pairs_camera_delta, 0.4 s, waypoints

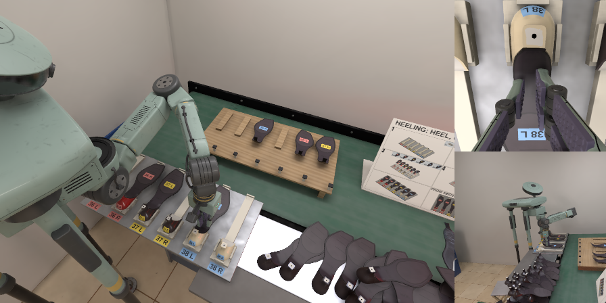R -71 224 780, -4 71 70, -90 -33 28, 13. Base. Camera 783, 3 -71 -70

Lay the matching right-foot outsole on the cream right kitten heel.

position x=+13 y=-56 z=-25 rotation rx=+0.2 ry=+0.3 rz=-0.8 grip=+49 | base forward=+0 left=+0 turn_left=+0.0
